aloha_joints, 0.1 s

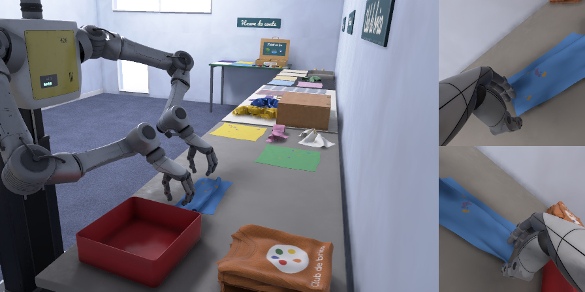R joints 38 26 -69 103 7 -80 78, 589 -22 38, 2 0 -100, 100 6 2, 40, tips 14 22 134, 25 79 135, 7 79 135, -11 79 131. L joints 58 57 -102 115 10 -61 110, 576 216 38, 2 0 -100, -100 -6 -2, 40, tips 14 -23 134, 24 -79 135, 7 -79 135, -11 -79 131. Torso joints 782. Base. Camera 1042 -972 586, -30 90 -33, 95 32 3
[1.010, 1.002, -1.784, 2.005, 0.173, -1.070, 1.920, 0.39, 0.014, -0.023, 0.134, 0.024, -0.079, 0.135, 0.007, -0.079, 0.135, -0.011, -0.079, 0.131, 0.668, 0.450, -1.205, 1.799, 0.118, -1.395, 1.353, 0.39, 0.014, 0.022, 0.134, 0.025, 0.079, 0.135, 0.007, 0.079, 0.135, -0.011, 0.079, 0.131, 0.782, 0.000, 0.000, 0.000]

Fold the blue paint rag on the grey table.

[1.014, 1.003, -1.782, 2.007, 0.178, -1.070, 1.917, 0.39, 0.014, -0.022, 0.134, 0.025, -0.079, 0.135, 0.007, -0.080, 0.135, -0.011, -0.078, 0.132, 0.675, 0.450, -1.196, 1.800, 0.141, -1.402, 1.344, 0.39, 0.014, 0.022, 0.134, 0.025, 0.079, 0.136, 0.007, 0.079, 0.136, -0.011, 0.079, 0.131, 0.782, 0.000, 0.000, 0.000]
